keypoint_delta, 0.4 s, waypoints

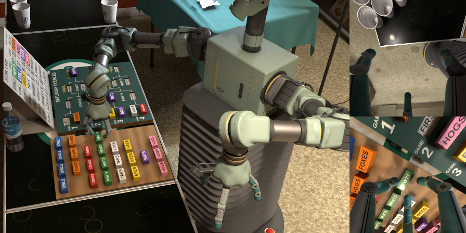R -236 1175 1342, -1 100 0, 96 1 27, 45, tips 0 -30 146, 27 15 147, -27 15 147. L 173 885 764, 0 100 0, -65 0 76, 142, tips 0 82 147, 71 -41 147, -71 -41 147. Base. Camera 1928, 3 63 78, 100 -5 0

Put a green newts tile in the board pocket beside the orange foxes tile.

R498512501505500501496500498t500502500i498499500m502499500 L500500500 B500500500
